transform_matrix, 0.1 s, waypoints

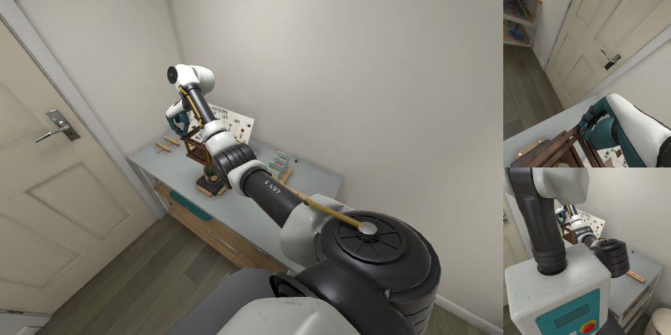R 669 -236 1057, 1 0 -100, 70 71 0, 0, tips 15 41 123, 23 52 125, 5 55 126, -9 40 60, -21 39 54. Base. Head -41 46. Camera 62 -56 1476, 51 -46 -73, -66 -75 1
matrix: -0.713 0.701 0.007 0.669 0.701 0.713 -0.004 -0.236 -0.007 0.002 -1.000 1.057; gripper: 0.000; thumb: 0.015 0.041 0.123; index: 0.023 0.052 0.125; middle: 0.005 0.055 0.126; ring: -0.009 0.040 0.060; little: -0.021 0.039 0.054
base: 0.000 0.000 0.000
head: -0.718 0.802

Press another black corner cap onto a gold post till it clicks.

matrix: -0.713 0.701 -0.006 0.667 0.701 0.713 -0.002 -0.236 0.003 -0.006 -1.000 1.043; thumb: 0.017 0.055 0.118; index: 0.021 0.045 0.122; middle: 0.005 0.045 0.121; ring: -0.010 0.040 0.059; little: -0.021 0.040 0.053
head: -0.723 0.802
